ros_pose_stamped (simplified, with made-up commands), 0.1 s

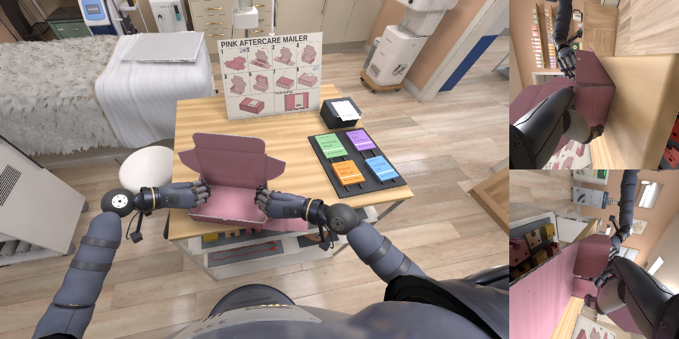R 415 -95 928, 85 21 -48, -19 98 9, 24, tips 15 27 124, 21 66 125, 4 66 125, -12 67 121, -27 68 109. L 467 118 906, 65 -37 -67, 37 92 -14, 23, tips 14 -28 125, 21 -66 125, 4 -65 125, -12 -66 122, -28 -68 109. Base. Head -8 54. Camera 118 -11 1481, 58 -8 -81, -14 -99 0
right_pose: {position: {x: 0.4149, y: -0.0949, z: 0.9281}, orientation: {x: -0.059, y: 0.859, z: 0.088, w: 0.502}}
right_gripper: {position: 0.0244}
right_thumb: {thumb_x: 0.0152, thumb_y: 0.0271, thumb_z: 0.1241}
right_index: {index_x: 0.0212, index_y: 0.0665, index_z: 0.1250}
right_middle: {middle_x: 0.0041, middle_y: 0.0665, middle_z: 0.1255}
right_ring: {ring_x: -0.0123, ring_y: 0.0668, ring_z: 0.1214}
right_little: {little_x: -0.0272, little_y: 0.0685, little_z: 0.1092}
left_pose: {position: {x: 0.4666, y: 0.1184, z: 0.9058}, orientation: {x: 0.147, y: 0.901, z: -0.143, w: 0.383}}
left_gripper: {position: 0.0226}
left_thumb: {thumb_x: 0.0144, thumb_y: -0.0280, thumb_z: 0.1247}
left_index: {index_x: 0.0207, index_y: -0.0656, index_z: 0.1251}
left_middle: {middle_x: 0.0040, middle_y: -0.0654, middle_z: 0.1254}
left_ring: {ring_x: -0.0125, ring_y: -0.0656, ring_z: 0.1218}
left_little: {little_x: -0.0278, little_y: -0.0680, little_z: 0.1093}
base: {forward: 0.0000, left: 0.0000, turn_left: 0.000}
head: {pan: -0.141, tilt: 0.944}

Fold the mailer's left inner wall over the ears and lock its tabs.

right_pose: {position: {x: 0.4212, y: -0.1026, z: 0.9605}, orientation: {x: -0.050, y: 0.866, z: 0.089, w: 0.490}}
right_gripper: {position: 0.0242}
right_thumb: {thumb_x: 0.0152, thumb_y: 0.0263, thumb_z: 0.1240}
right_index: {index_x: 0.0210, index_y: 0.0663, index_z: 0.1255}
right_middle: {middle_x: 0.0041, middle_y: 0.0674, middle_z: 0.1254}
right_ring: {ring_x: -0.0124, ring_y: 0.0664, ring_z: 0.1215}
right_little: {little_x: -0.0273, little_y: 0.0684, little_z: 0.1090}
left_pose: {position: {x: 0.4692, y: 0.1189, z: 0.8939}, orientation: {x: 0.156, y: 0.889, z: -0.145, w: 0.406}}
left_gripper: {position: 0.0225}
left_thumb: {thumb_x: 0.0146, thumb_y: -0.0280, thumb_z: 0.1247}
left_index: {index_x: 0.0207, index_y: -0.0657, index_z: 0.1250}
left_middle: {middle_x: 0.0040, middle_y: -0.0655, middle_z: 0.1254}
left_ring: {ring_x: -0.0124, ring_y: -0.0655, ring_z: 0.1217}
left_little: {little_x: -0.0278, little_y: -0.0681, little_z: 0.1093}
